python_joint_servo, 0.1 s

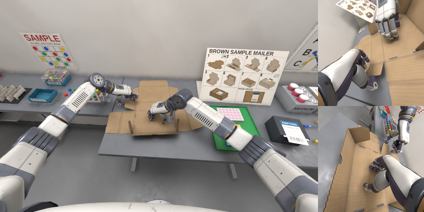R joints 44 18 -59 86 59 -62 -22, 525 38 17, 0 0 -100, 30 96 0, 52, tips 15 12 124, 20 79 125, 3 80 125, -12 81 121, -28 83 109. L joints 42 34 -38 70 83 -65 -56, 625 206 36, 6 -11 -99, -41 90 -12, 31, tips 15 -15 107, 16 -78 108, 6 -44 74, -10 -40 66, -22 -39 60. Torso joints 713. Base. Head 3 50. Camera 123 6 620, 64 4 -77, 6 -100 0
right.servo_j([0.769, 0.314, -1.025, 1.504, 1.033, -1.089, -0.391])
right.gripper.move(0.052)
right.move_thumb(0.015, 0.012, 0.124)
right.move_index(0.020, 0.079, 0.125)
right.move_middle(0.003, 0.080, 0.125)
right.move_ring(-0.012, 0.081, 0.121)
right.move_little(-0.028, 0.083, 0.109)
left.servo_j([0.741, 0.594, -0.658, 1.223, 1.445, -1.142, -0.976])
left.gripper.move(0.031)
left.move_thumb(0.015, -0.015, 0.107)
left.move_index(0.016, -0.078, 0.108)
left.move_middle(0.006, -0.044, 0.074)
left.move_ring(-0.010, -0.040, 0.066)
left.move_little(-0.022, -0.039, 0.060)
torso.move(0.713)
base.move(0.000, 0.000, 0.000)
head.move(0.061, 0.878)

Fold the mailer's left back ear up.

right.servo_j([0.754, 0.316, -1.027, 1.481, 1.040, -1.068, -0.418])
right.gripper.move(0.057)
right.move_thumb(0.014, 0.010, 0.125)
right.move_index(0.020, 0.081, 0.126)
right.move_middle(0.003, 0.082, 0.126)
left.servo_j([0.762, 0.574, -0.670, 1.233, 1.429, -1.148, -0.935])
left.gripper.move(0.028)
left.move_thumb(0.017, -0.017, 0.106)
left.move_middle(0.006, -0.044, 0.075)
torso.move(0.712)
